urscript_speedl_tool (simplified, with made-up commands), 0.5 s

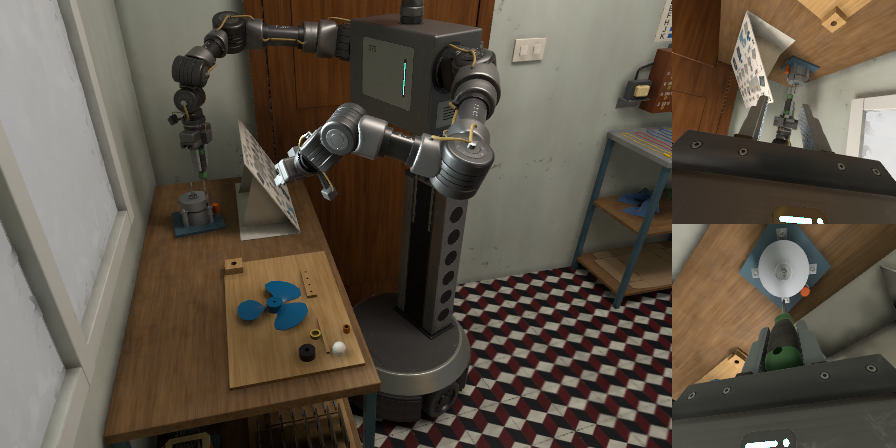R -430 616 1387, 0 100 0, 25 1 97, 33. L -125 515 1069, -45 62 64, -82 0 -57, 40. Base. Camera 842, -1 52 86, 100 2 0

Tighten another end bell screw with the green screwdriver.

right: speedl(in_tool([0.001, -0.001, -0.006, 0.00, 0.00, 0.61]), a=5)
right: rq_move(209)
left: speedl(in_tool([0.000, 0.000, 0.000, 0.00, 0.00, 0.00]), a=5)
left: rq_move(161)
set_base([0.000, 0.000, 0.000])
